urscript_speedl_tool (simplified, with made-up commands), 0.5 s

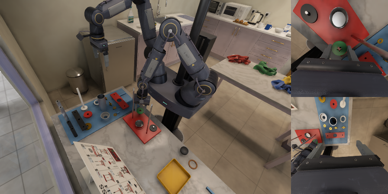R -222 401 698, 0 100 0, -68 0 74, 110. L 29 698 583, -1 99 -12, -99 0 12, 49. Base. Camera 762, 7 70 72, 100 -9 0

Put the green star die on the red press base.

right: speedl(in_tool([0.000, 0.000, 0.000, 0.00, 0.00, 0.00]), a=5)
right: rq_move(0)
left: speedl(in_tool([-0.012, 0.007, 0.040, 0.00, 0.00, 0.00]), a=5)
left: rq_move(149)
set_base([0.000, 0.000, 0.000])
